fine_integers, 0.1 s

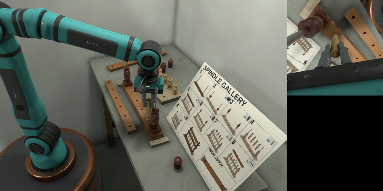R 568 -163 116, 0 0 -100, -94 33 0, 21. Camera 413 -864 718, 15 78 -61, 98 -19 0
56787,-16298,11638,-18215,25582,74,2126

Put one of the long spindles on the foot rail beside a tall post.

56781,-16298,11532,-18219,25586,76,3926
